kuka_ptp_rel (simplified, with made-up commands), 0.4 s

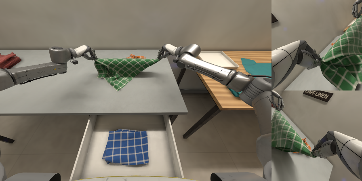R joints 57 53 -58 89 55 -20 22, 828 -185 952, 42 31 -85, 69 51 52, 0, tips 18 46 135, 25 57 136, 6 55 136, -11 51 131. L joints 63 66 -79 75 -1 10 89, 819 311 948, 44 -28 -86, -72 46 -52, 0, tips 18 -47 134, 27 -59 137, 7 -59 133, -11 -52 131. Torso joints 669. Base. Head 0 49. Camera 135 0 1365, 66 0 -75, 0 -100 0

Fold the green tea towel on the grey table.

R: PTP_REL {A1 0.03, A2 0.00, A3 -0.04, A4 -0.04, A5 0.07, A6 0.03, A7 -0.04}
L: PTP_REL {A1 6.95, A2 -2.71, A3 -13.20, A4 -3.67, A5 0.53, A6 0.81, A7 5.14}
